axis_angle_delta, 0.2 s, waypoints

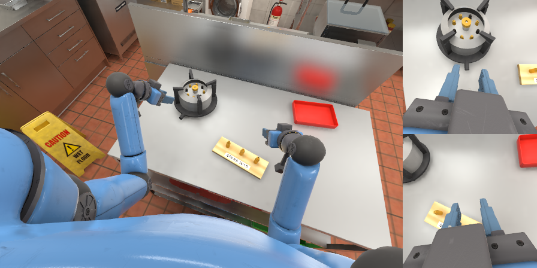R 482 -167 1092, 67 14 -73, 20 -98 0, 38. L 560 255 1102, 56 -34 -75, -52 -85 0, 38. Base. Camera 97 14 1649, 50 11 -86, 21 -98 0

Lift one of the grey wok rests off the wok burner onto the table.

right position: 0.0 0.0 -1.9
left position: 0.0 0.0 -1.9
base: 0.0 0.0 0.0
